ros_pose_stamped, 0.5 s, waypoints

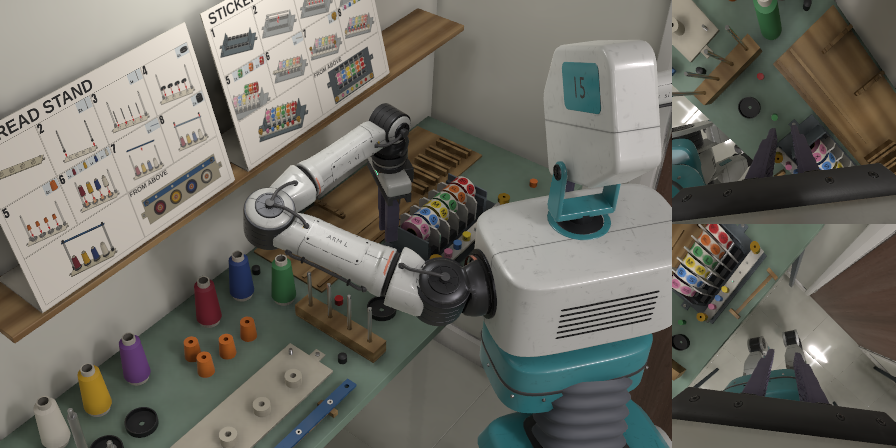R 240 -101 214, 0 0 -100, -34 -94 0, 36. L 381 231 131, 0 -1 -100, 100 4 0, 26. Base. Camera -970 639 1382, 73 -16 -66, -24 -97 -2
right_pose: {position: {x: 0.2401, y: -0.1008, z: 0.2137}, orientation: {x: -0.985, y: 0.170, z: 0.001, w: 0.001}}
right_gripper: {position: 0.0363}
left_pose: {position: {x: 0.3812, y: 0.2309, z: 0.1309}, orientation: {x: 0.692, y: 0.722, z: -0.002, w: 0.002}}
left_gripper: {position: 0.0264}
base: {forward: 0.0000, left: 0.0000, turn_left: 0.000}

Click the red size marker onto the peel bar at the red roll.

right_pose: {position: {x: 0.2400, y: -0.1008, z: 0.2137}, orientation: {x: -0.985, y: 0.170, z: 0.000, w: 0.000}}
left_pose: {position: {x: 0.3348, y: 0.3457, z: 0.0531}, orientation: {x: 0.456, y: 0.890, z: -0.002, w: -0.003}}
base: {forward: 0.0000, left: 0.0001, turn_left: 0.000}
